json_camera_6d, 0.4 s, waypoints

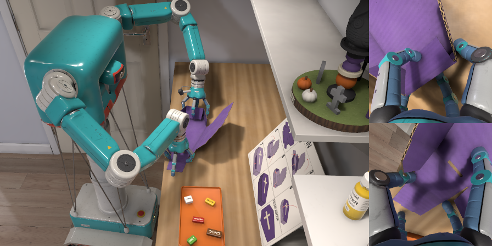R -25 147 1332, 1 74 67, 97 16 -19, 61, tips 0 -37 117, 78 0 121, 0 37 118, -80 0 120. L 48 -48 1533, -8 94 34, -97 -16 19, 92, tips 0 53 123, 27 0 122, 0 -53 124, -15 0 125. Base. Camera 998, 1 -75 -66
{"right": {"position": [-0.025, 0.147, 1.332], "rotation": [0.247, -0.649, 0.720, 0.969, 0.161, -0.187], "gripper": 0.061, "thumb": [0.000, -0.037, 0.117], "index": [0.078, 0.000, 0.121], "middle": [0.000, 0.037, 0.118], "ring": [-0.080, 0.000, 0.120]}, "left": {"position": [0.048, -0.048, 1.533], "rotation": [-0.230, 0.314, -0.921, -0.969, -0.155, 0.190], "gripper": 0.092, "thumb": [0.000, 0.053, 0.123], "index": [0.027, 0.000, 0.122], "middle": [0.000, -0.053, 0.124], "ring": [-0.015, 0.000, 0.125]}, "base": [0.000, 0.000, 0.000]}

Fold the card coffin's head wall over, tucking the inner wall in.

{"right": {"position": [-0.026, 0.154, 1.336], "rotation": [0.250, -0.636, 0.730, 0.968, 0.166, -0.187], "gripper": 0.046, "thumb": [0.000, -0.022, 0.112], "index": [0.077, 0.000, 0.122], "middle": [0.000, 0.016, 0.110], "ring": [-0.077, 0.000, 0.121]}, "left": {"position": [0.049, -0.047, 1.533], "rotation": [-0.231, 0.313, -0.921, -0.969, -0.156, 0.190], "gripper": 0.095, "thumb": [0.000, 0.055, 0.123], "index": [0.018, 0.000, 0.124], "middle": [0.000, -0.053, 0.123], "ring": [0.001, 0.000, 0.117]}, "base": [0.000, 0.000, 0.000]}
